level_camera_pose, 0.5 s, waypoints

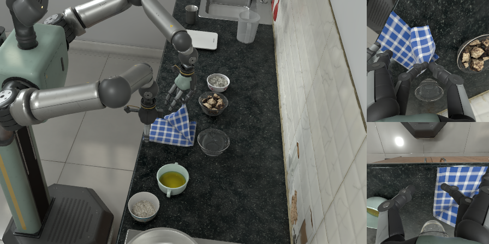R -70 1264 1233, -1 100 -1, 4 1 100, 55, tips 0 -37 145, 23 102 129, 0 35 146, -23 101 131. L 79 1208 1383, 0 100 0, 84 0 54, 0, tips 0 11 146, 23 -78 145, 0 -6 149, -23 -87 141. Camera 1345, 4 69 72, 100 -6 0
R482816558499600499504501600055t500500500i500500500m500500500r500500500 L520802596500600500584500554000t500500500i500500500m500500500r500500500

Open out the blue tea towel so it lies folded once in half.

R483820562499600500505500600055t500501500m500499500r500502499 L520802595500600500584500554000t500488495m500519491
